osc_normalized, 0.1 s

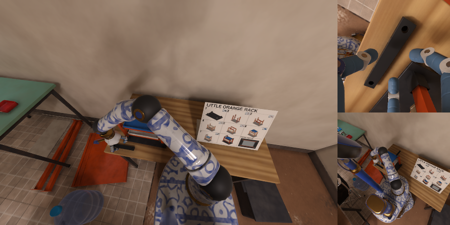R 266 510 812, 3 2 -100, 100 -9 3, 50, tips 0 -33 147, 29 17 147, -29 17 147. Base. Camera 13 156 1554, 58 4 -81, 7 -100 0

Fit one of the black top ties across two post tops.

[0.004, -0.001, -0.047, -0.010, 0.015, 0.001, 0.29, 0.000, 0.000, 0.000, 0.000, 0.000, 0.000, 0.000, 0.000, 0.000, 0.000, 0.000, 0.000]
